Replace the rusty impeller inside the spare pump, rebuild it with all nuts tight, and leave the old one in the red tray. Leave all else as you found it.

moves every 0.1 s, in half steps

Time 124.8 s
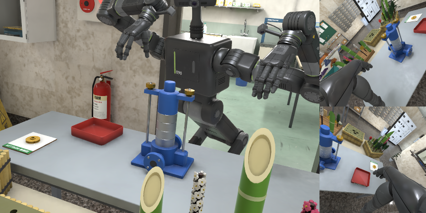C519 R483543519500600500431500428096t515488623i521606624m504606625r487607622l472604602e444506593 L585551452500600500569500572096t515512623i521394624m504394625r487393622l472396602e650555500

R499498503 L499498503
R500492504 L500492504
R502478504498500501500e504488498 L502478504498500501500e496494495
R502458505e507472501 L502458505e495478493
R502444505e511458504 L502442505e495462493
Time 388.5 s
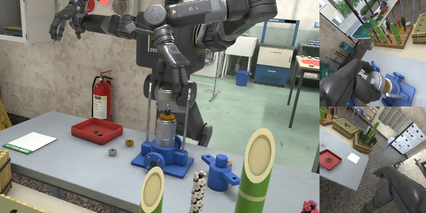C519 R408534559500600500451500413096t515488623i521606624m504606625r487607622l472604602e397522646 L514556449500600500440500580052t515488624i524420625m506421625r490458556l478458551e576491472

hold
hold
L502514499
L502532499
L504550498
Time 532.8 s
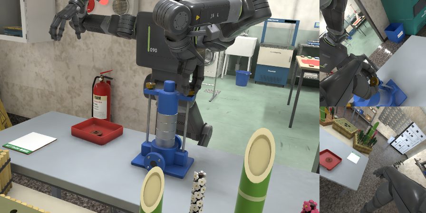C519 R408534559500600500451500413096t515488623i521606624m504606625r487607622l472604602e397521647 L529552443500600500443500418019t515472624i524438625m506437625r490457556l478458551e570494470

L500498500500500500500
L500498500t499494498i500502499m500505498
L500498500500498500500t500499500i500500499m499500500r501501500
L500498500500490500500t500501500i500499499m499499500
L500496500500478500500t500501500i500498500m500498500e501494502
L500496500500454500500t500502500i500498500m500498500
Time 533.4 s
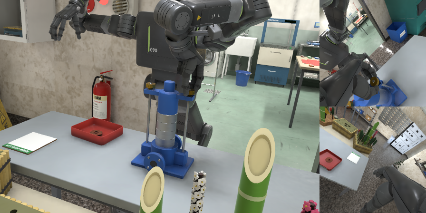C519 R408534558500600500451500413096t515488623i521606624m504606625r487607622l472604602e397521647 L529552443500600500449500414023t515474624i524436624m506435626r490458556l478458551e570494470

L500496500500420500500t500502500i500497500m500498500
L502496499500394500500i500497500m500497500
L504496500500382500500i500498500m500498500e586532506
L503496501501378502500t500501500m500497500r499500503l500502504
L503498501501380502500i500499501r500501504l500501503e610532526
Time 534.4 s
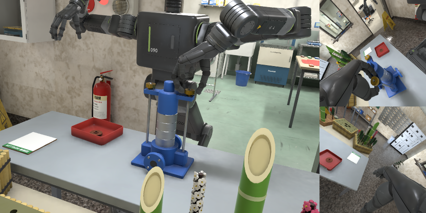C519 R408534559500600500451500413096t515488623i521606624m504606625r487607622l472604602e397522647 L529551443501600500597499476030t514476624i524431625m506430626r490460565l478460557e610503482

L497498499501394502500
L498498501500400500500
L498498501500404500500
L498498501500406500500e513506510
L499498498500406500500e498510495
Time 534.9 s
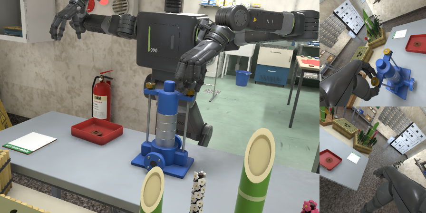C519 R408534559500600500451500413096t515488623i521606624m504606625r487607622l472604602e397521646 L529551443500600500583500556030t514476624i524431625m506430626r490460566l479461559e619505489

L501500497500402500500e483510481
L500500496498398501500
L498500496500392500500
L497500497500384500500
L497498499499380498500
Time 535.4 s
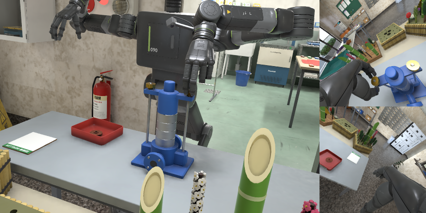C519 R408534559500600500451500413096t515488623i521606624m504606625r487607622l472604602e397521647 L529551443499600501510499599030t514476624i524431625m506430626r490460566l479461559e610502482

L499500498499378498500e390446455
L501500497501378497500
L502500499502378499500e389454472
L500502500502378499500e394452483
L502502499501378497500e403454493
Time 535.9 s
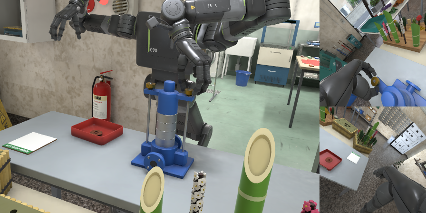C519 R408534559500600500451500413096t515488623i521606624m504606625r487607622l472604602e397521647 L529552443499600500420499560030t514476624i524431625m506430626r490460566l479461559e584490474

L502502499501380497500e412470495
L503502501500388500500e430484496
L500502500500424500500
L502500499
hold
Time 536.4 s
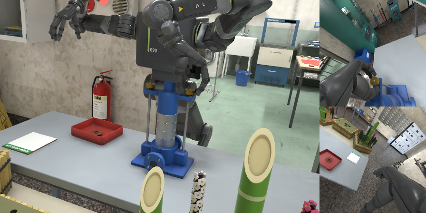C519 R408534558500600500451500413096t515488623i521606624m504606625r487607622l472604602e397521646 L528552443500600500400500490030t514476624i524431625m506430626r490460566l479461559e570487473

hold
hold
Lt501495500i500505500m501506499
hold
L502498499500502500500i500505500m500506500
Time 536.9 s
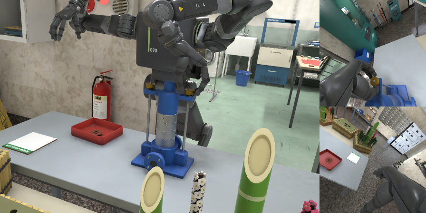C519 R408534559500600500451500413096t515488623i521606624m504606625r487607622l472604602e397521646 L528552443500600500400500491026t515474624i524433625m506433625r490460566l479461559e571487473

L502498499500508500500t500501500i500505500m500505500
L502500499500524500500t501495499i499503499m500502499
L502500499500544500500t502481494i498508497m500507496r500500498l500500498
L502500499500576500500t503468488i498513495m499512494r500500497e535488511
L504500498500602500500t503465485i498515494m499514493l501500497
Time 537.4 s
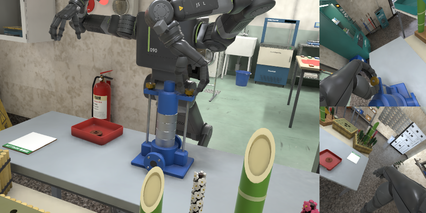C519 R408534559500600500451500413096t515488623i521606624m504606625r487607622l472604602e397521647 L528552443500600500401500511020t516472624i523437625m507437624r490460565l479461558e574486474

L504498500500618500500t503467486i498516494m499515493r500500497e577492521
L504498500500622500500r500500497l501499498
L504498498501622502500t502468487l500500498
L504498498501622502500r500500497l500500498e621554525
L504498498501622502500
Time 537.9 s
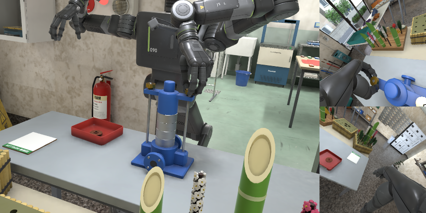C519 R408534559500600500451500413096t515488623i521606624m504606625r487607622l472604602e397521647 L528552443500600501464499593018t516470624i524438625m506437624r491460560l479460555e596489479

L504498498498622501500r500499497l500499498
L503498497498618501500e596562545
L503498497498610501500
L503498497501604502500t501468486r499499499l500499498
L501498497501598502500
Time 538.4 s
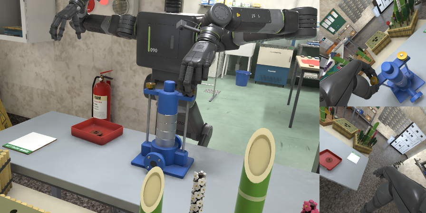C519 R408534559500600500451500413096t515488623i521606624m504606625r487607622l472604602e397522647 L528552443501600500549500587018t516470624i524437625m506437624r491459558l479459553e617504488

L500498496501596502500
L500498496501594502500r500499499
L500498496501592502500e488522483
L500498496503598501500e473530468
L501498497503606501500
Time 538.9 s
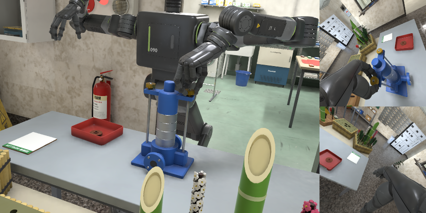C519 R408534559500600500451500413096t515488623i521606624m504606625r487607622l472604602e397521647 L529552443501600499599499517018t516470624i524437625m506437624r490458556l478459551e617510486

L499498498503616501500
L499498498503620501500
L499498498503622501500
L497498499503622501500
L498500501502616499500t500469487r500499499e399488455
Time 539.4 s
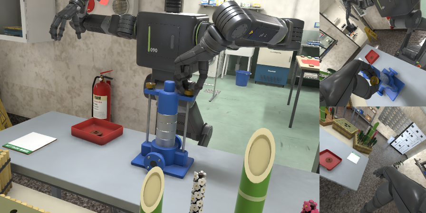C519 R408534559500600500451500413096t515488623i521606624m504606625r487607622l472604602e397521647 L529552443500600499575500434018t516469624i524437625m506436625r490458556l478459551e598511473

L498498501501604497500
L499498503501588497500
L499498503502574499500e437490482
L499498503502566499500e449480490
L499498503501562497500e452456500
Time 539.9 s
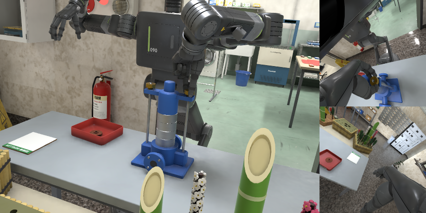C519 R408534558500600500451500413096t515488623i521606624m504606625r487607622l472604602e397521647 L528552443499600500501500400018t515470624i524437625m506437625r490457556l478459551e581508468

L499498503501562497500e451442504
L501496502502562499500e451434508
L501496502500558500500e460446509
L501498502500550500500e469460509
L501498502500538500500
